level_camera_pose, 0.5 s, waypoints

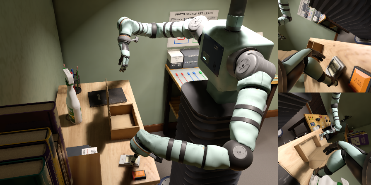R -83 522 1046, -33 94 -6, 25 3 -97, 58, tips 13 4 105, 18 74 106, 3 74 105. L -17 726 657, -34 94 3, -9 0 -100, 72, tips 13 3 105, 18 -82 105, 4 -82 106. Base. Camera 773, 1 54 84, 100 -1 0
R479630511467594494525503403058t500500500i500500500m500500500 L496682414466594503491500400072t500500500i500500500m500500500 B500500500

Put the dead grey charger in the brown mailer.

L493689414466594503491500400072t500501500
